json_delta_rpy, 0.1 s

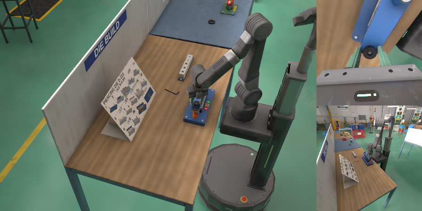R 324 131 144, 0 0 -100, -86 -52 0, 42. Base. Camera 82 1444 1493, 24 -65 -72, -95 -32 -2

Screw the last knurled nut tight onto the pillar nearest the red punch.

{"arm": {"position": {"x": -0.2, "y": 0.3, "z": -0.4}, "rotation": {"roll": 0.0, "pitch": 0.0, "yaw": 11.7}}}
